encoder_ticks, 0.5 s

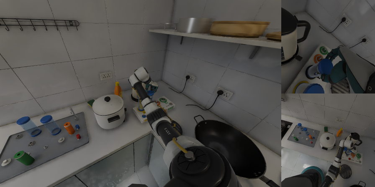R joints 48 34 65 -13 -107 73, 479 -606 1003, 1 0 -100, -21 -98 0, 50, tips 15 14 125, 24 79 125, 6 79 125, -10 43 56, -22 42 51. Torso joints 347. Base. Head -45 34. Camera 73 -68 1465, 56 -59 -58, -71 -71 2
2590,2439,2789,1897,832,2883,50,15,14,125,24,79,125,6,79,125,-10,43,56,-22,42,51,347,0,0,2048,1535,2433

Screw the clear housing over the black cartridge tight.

2734,2392,2545,1789,791,3108,35,18,36,121,23,68,124,6,69,123,-10,42,56,-21,41,52,347,0,0,2048,1536,2434
